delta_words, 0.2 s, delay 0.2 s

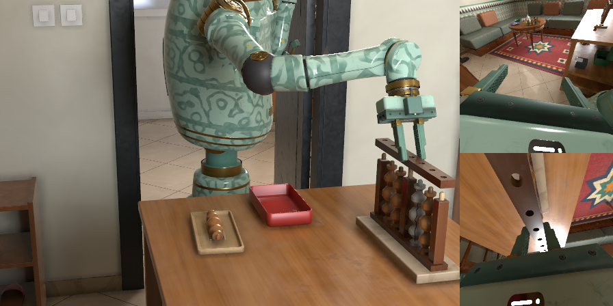R 374 420 1394, 9 89 -44, 98 0 21, 30. L 305 465 2436, 65 31 -70, -76 30 -57, 110. Base. Camera 633, 0 29 96, 100 0 0

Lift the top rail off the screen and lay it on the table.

R left 52 down 18 near 22 tipaway 0 close 10 L right 0 tipaway 0 B500500500
